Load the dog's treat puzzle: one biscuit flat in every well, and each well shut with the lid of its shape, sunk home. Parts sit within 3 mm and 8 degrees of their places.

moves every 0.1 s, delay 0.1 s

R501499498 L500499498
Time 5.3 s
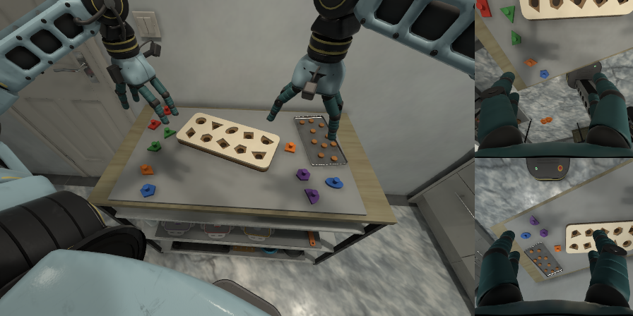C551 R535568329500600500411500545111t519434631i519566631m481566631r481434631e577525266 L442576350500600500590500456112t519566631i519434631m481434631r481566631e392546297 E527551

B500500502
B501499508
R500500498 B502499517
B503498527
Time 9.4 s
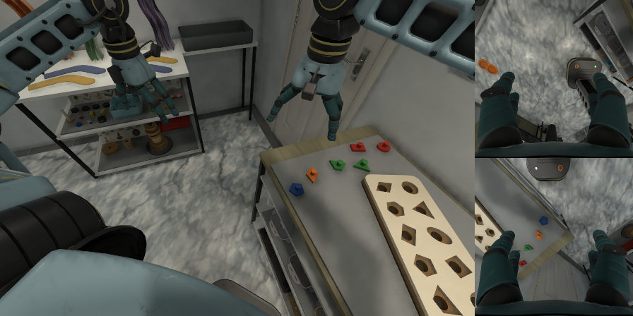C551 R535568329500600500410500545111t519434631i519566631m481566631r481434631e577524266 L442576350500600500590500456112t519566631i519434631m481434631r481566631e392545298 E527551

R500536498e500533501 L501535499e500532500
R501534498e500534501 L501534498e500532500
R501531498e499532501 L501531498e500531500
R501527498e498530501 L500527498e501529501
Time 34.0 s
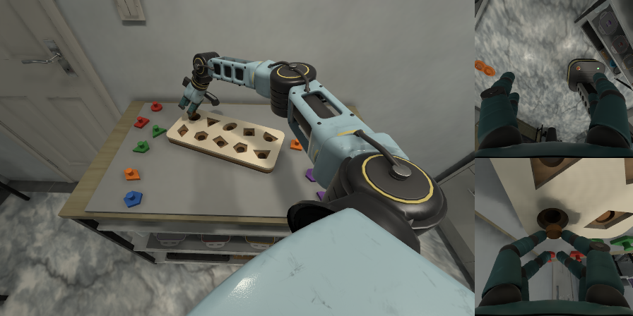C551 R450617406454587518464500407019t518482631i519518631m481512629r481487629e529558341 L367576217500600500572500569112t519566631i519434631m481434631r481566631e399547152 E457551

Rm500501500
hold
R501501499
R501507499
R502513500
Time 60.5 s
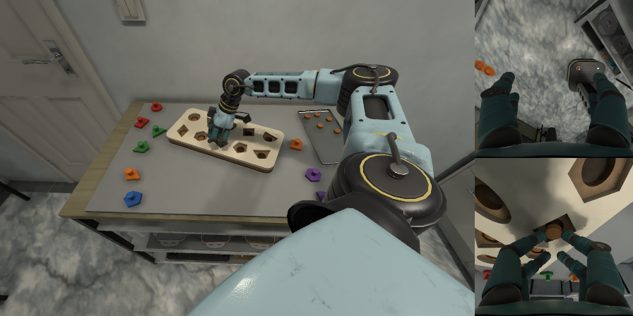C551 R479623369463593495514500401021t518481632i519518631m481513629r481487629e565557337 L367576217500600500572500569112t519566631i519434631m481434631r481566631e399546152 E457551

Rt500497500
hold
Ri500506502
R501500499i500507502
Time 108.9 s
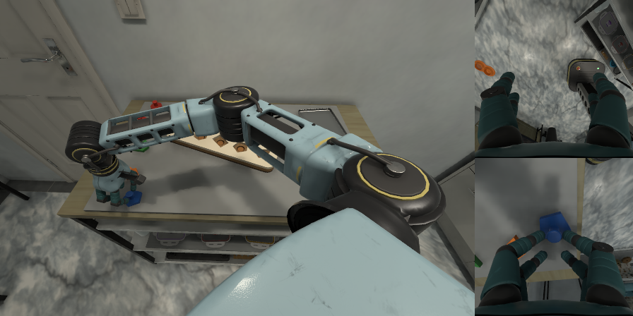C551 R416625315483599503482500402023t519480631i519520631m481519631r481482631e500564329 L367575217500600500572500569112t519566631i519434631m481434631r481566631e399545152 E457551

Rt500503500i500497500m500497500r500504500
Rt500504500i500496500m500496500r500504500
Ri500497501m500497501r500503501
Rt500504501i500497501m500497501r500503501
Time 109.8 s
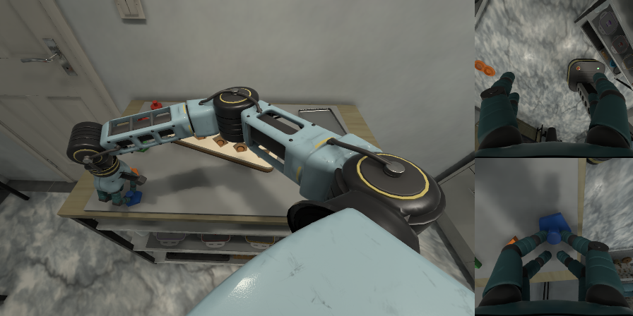C551 R416626316483599503482500402013t519486631i519515631m481511630r481489630e500564329 L367575217500600500572500569112t519566631i519434631m481434631r481566631e399545152 E457551

R506476502
R519465510500501500500r500501500
R534461519500503500500
R552469530500504500500
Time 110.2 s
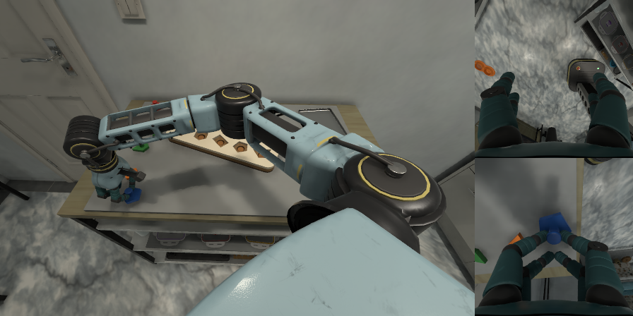C551 R417621316483599503482500402012t519486631i519515631m481508629r481493629e502562330 L367575217500600500572500569112t519566631i519434631m481434631r481566631e399545152 E457551

R565481537500505500500
R574492542500505500500
R577497544500505499500
R579499544500505499500
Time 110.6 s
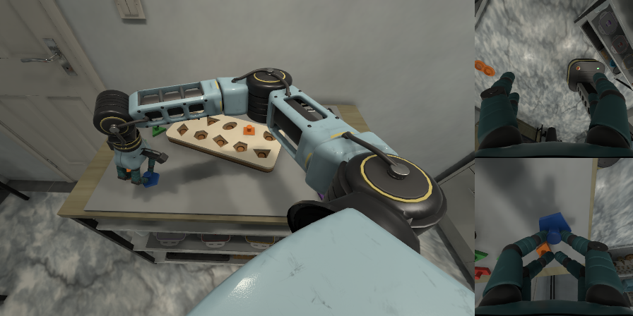C551 R436613328482598504477500403012t519486631i519515631m481508629r481493629e525559340 L367575217500600500572500569112t519566631i519434631m481434631r481566631e399545152 E457551

R579500544499505499500e578494506
R579500544499506499500
R579500544500506499500
R579500544500506499500
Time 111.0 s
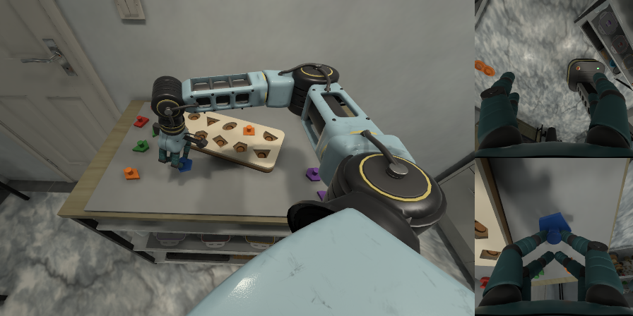C551 R459614342482598505471500404012t519486631i519515631m481508629r481493629e549558342 L367576217500600500572500569112t519566631i519434631m481434631r481566631e399546152 E457551

R579500544500505499500
R578501544500505499500
R575502542500505499500
R563506535500505499500
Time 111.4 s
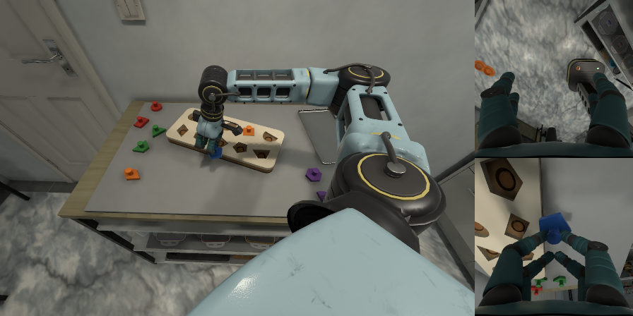C551 R479614353483598506467500406012t519486631i519515631m481508629r481493629e564557338 L367576217500600500572500569112t519566631i519434631m481434631r481566631e399546152 E457551

R548510527
R530511516
hold
R507503503
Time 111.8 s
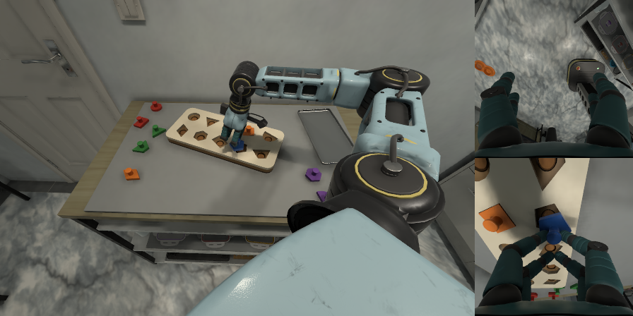C551 R496617363483598506463500407012t519486631i519515631m481508629r481493629e576555332 L367576217500600500572500569112t519566631i519434631m481434631r481566631e399546152 E457551

hold
hold
hold
hold
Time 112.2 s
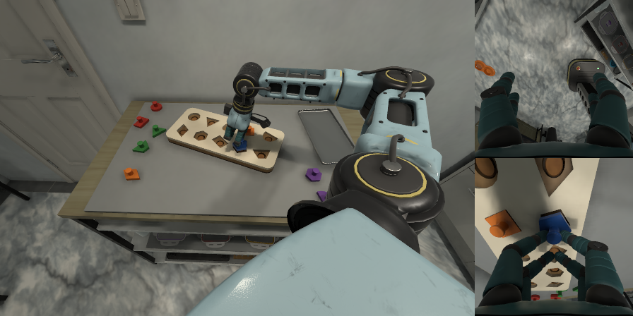C551 R497617364484598507463500407012t519486631i519515631m481508629r481493629e577555331 L367576217500600500572500569112t519566631i519434631m481434631r481566631e399546152 E457551

hold
R500500499
R499500498
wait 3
R501499499
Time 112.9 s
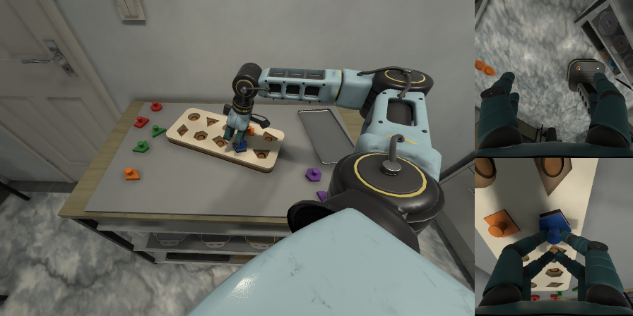C551 R497617364484598507463500407012t519486631i519515631m481508629r481493629e576555331 L367576217500600500572500569112t519566631i519434631m481434631r481566631e399546152 E457551

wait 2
R501500500
R502502500500501500500
R502505500
R502506500
R501507500
R501507499
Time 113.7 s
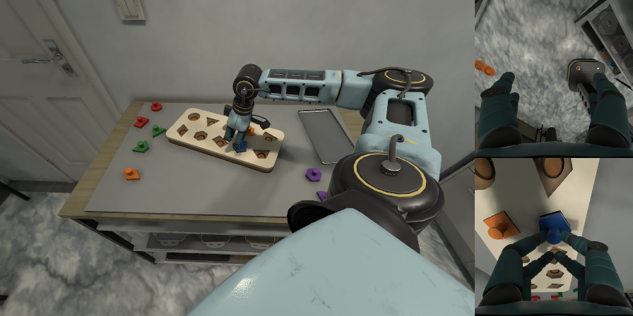C551 R497618364484599507462500407012t519486631i519515631m481508629r481493629e577556331 L367576217500600500572500569112t519566631i519434631m481434631r481566631e399546152 E457551

R500508499
R501508499
R501507499
R501504500
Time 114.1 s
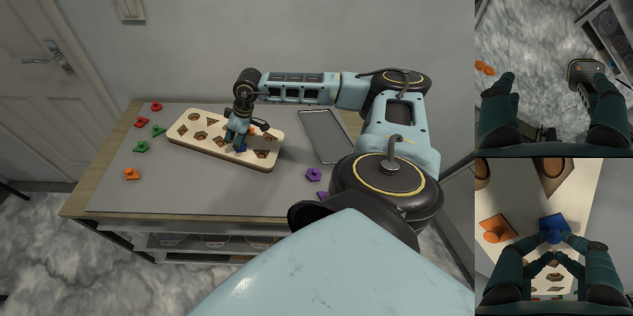C551 R497621364484599507462500407012t519486631i519515631m481508629r481493629e576556332 L367576217500600500572500569112t519566631i519434631m481434631r481566631e399546152 E457551

hold
hold
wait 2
Rt500502499i500497499
R501500499t500499500i500501500
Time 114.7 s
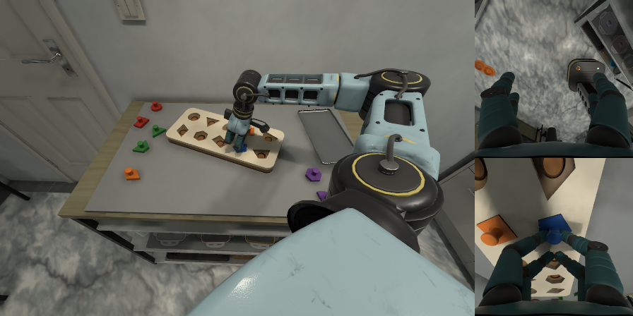C551 R497622364484599507462500408012t519486631i519515631m481508629r481493629e576556332 L367576217500600500572500569112t519566631i519434631m481434631r481566631e399546152 E457551

Rt500498500i500502500m500502500r500498500
Rt500496500i500504500m500505500r500495500
Rt500493500i500507500m500509501r500490501
Rt500493500i500508500m500509501r500489501
Rt500493501i500508501m500508502r500491502
R500499500t500494500i500507500m500507501r500493501
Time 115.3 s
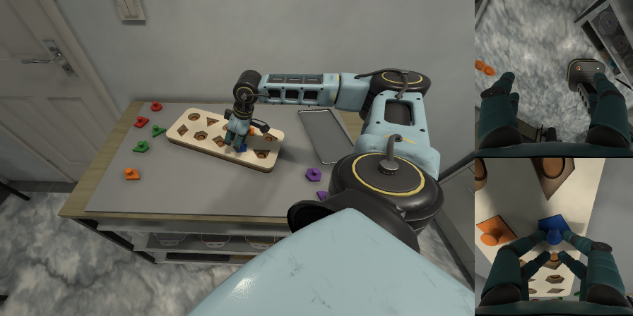C551 R497622364484599507462500407024t519480631i519520631m481515629r481485630e576556332 L367576217500600500572500569112t519566631i519434631m481434631r481566631e399546152 E457551

R500495500t500498500i500506500m500505501
R500490500t500501500
R501483499i500498500r500498500
R501477499t500501500i500498500m500499500r500501500
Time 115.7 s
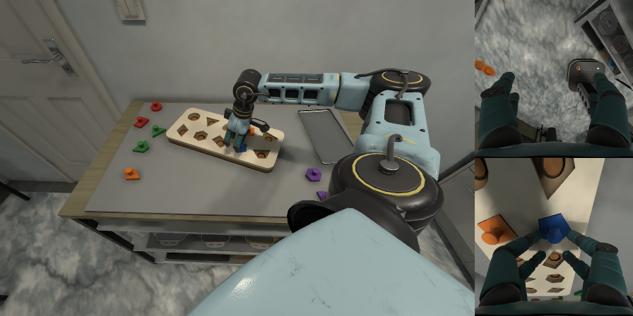C551 R497621364484599507462500407035t519476631i519527631m481522631r481479631e576556332 L367576217500600500572500569112t519566631i519434631m481434631r481566631e399546152 E457551

R501473499i500496500m500501500r500499500
R500471499
R501472499
R501475499
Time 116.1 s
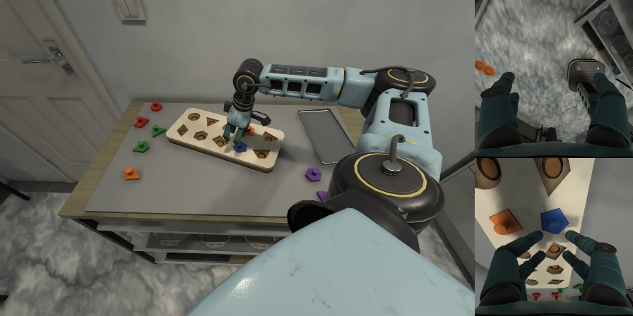C551 R497613364484598507462500408031t519477631i519524631m481522631r481478631e577555331 L367576217500600500572500569112t519566631i519434631m481434631r481566631e399546152 E457551

R501482499
hold
hold
hold
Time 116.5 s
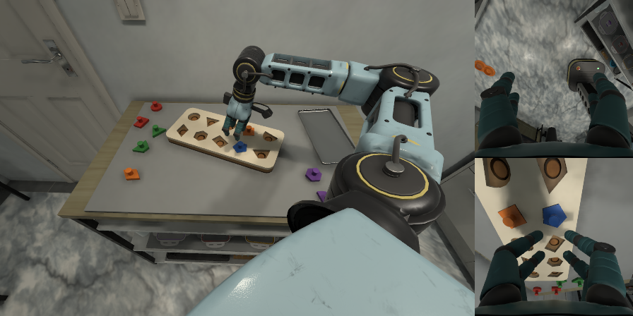C551 R497607364484598507462500408030t519477631i519523631m481523631r481477631e577554331 L367576217500600500572500569112t519566631i519434631m481434631r481566631e399546152 E457551

R500499500
hold
hold
B503505497
B507515492
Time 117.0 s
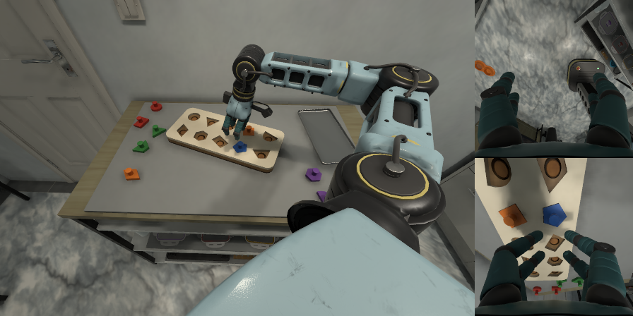C551 R497607364484598507462500407030t519477631i519523631m481523631r481477631e576554331 L367576217500600500572500569112t519566631i519434631m481434631r481566631e398546152 E457551

B512527486
B517537481
B522546476
B526553472
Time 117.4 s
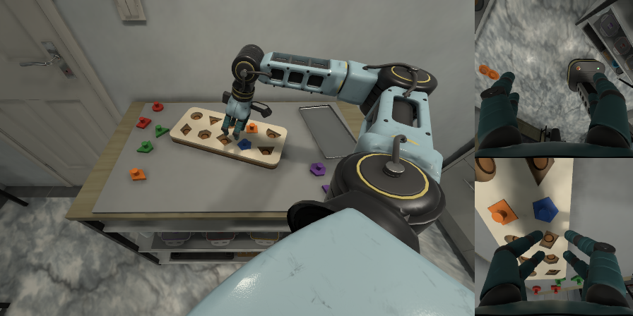C551 R497607364484598507462500407030t519477631i519523631m481523631r481477631e576554331 L366576217500600500572500569112t519566631i519434631m481434631r481566631e398546152 E457551

B528558468
B530561467
B531562466
B530561467
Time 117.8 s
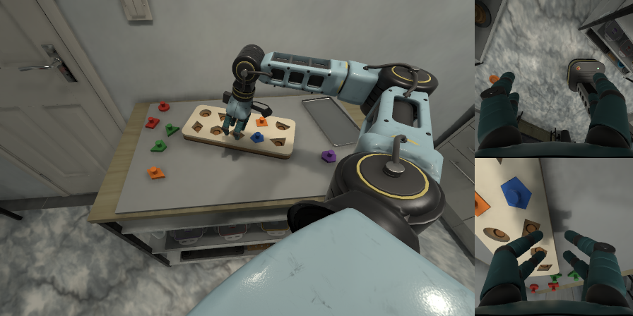C551 R497607364484598507462500408030t519477631i519523631m481523631r481477631e577554331 L367576217500600500572500569112t519566631i519434631m481434631r481566631e399545152 E457551

B528558469
B525553472
B522546475
B518538480
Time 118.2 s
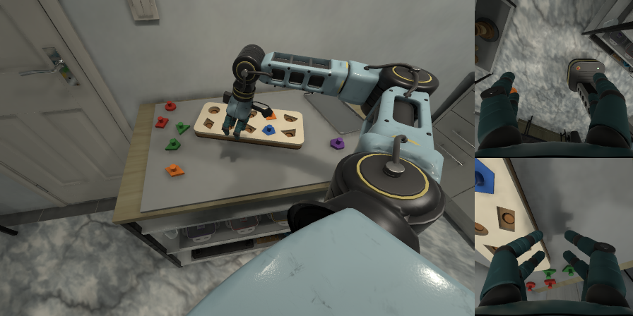C551 R498607364484599507462500408030t519477631i519523631m481523631r481477631e578554332 L367576217501600500572500569112t519566631i519434631m481434631r481566631e400546152 E457551

B513527485
B508516491
hold
hold
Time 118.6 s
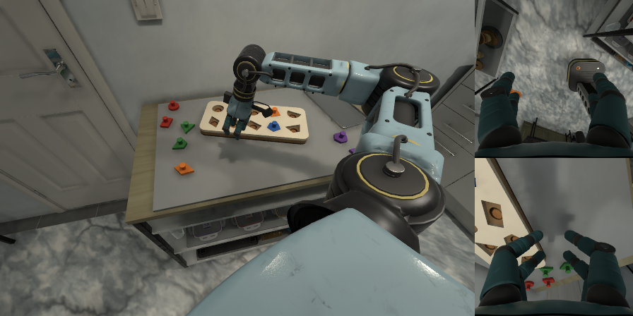C551 R498607364484599507462500408030t519477631i519523631m481523631r481477631e578554331 L367576217500600500573500569112t519566631i519434631m481434631r481566631e400546152 E457551

hold
hold
hold
hold
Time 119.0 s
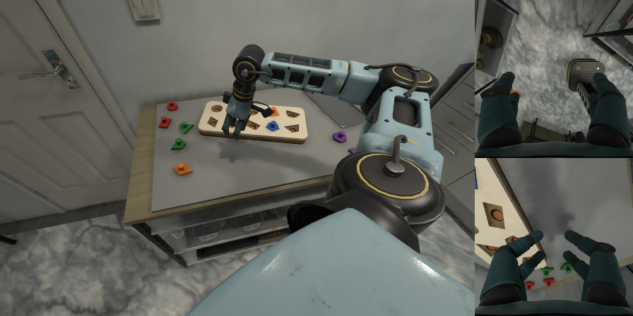C551 R497607364484598507462500407030t519477631i519523631m481523631r481477631e577554331 L367576217500600500572500569112t519566631i519434631m481434631r481566631e398546152 E457551

hold
hold
R514500502t500501500i500499500
R527500504500499500500t500503499i500496499m500496499r500505499
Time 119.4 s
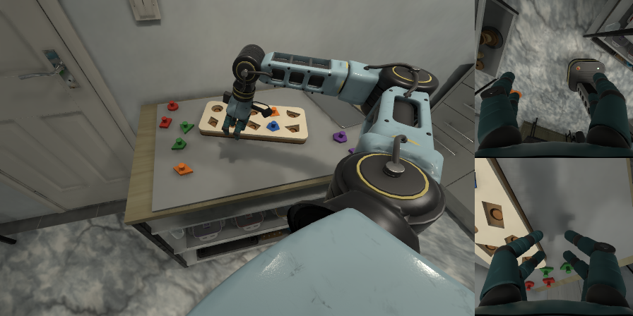C551 R498607364484599507462500407030t519477631i519523631m481523631r481477631e577554331 L367576217500600500572500569112t519566631i519434631m481434631r481566631e399546152 E457551

R547500508500498500500t500500501i500501500m500501500r500500501
R565499510500496500500t500500501i500500501m500500501r500499500
R577499513500496500500i500501501m500501501
R583499514500496500500r500499500
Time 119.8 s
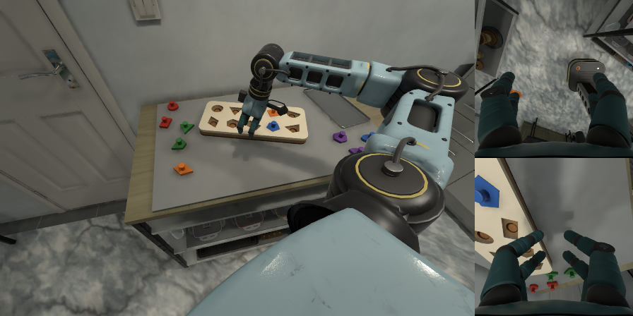C551 R514607367484598506465500406029t519477632i519523631m481523631r481478631e588552323 L367576217500600500572500569112t519566631i519434631m481434631r481566631e399546152 E457551

R585499514500496500500t500500499
R586500514500496500500e529493460
R586500514500495499500
R587500514500495499500
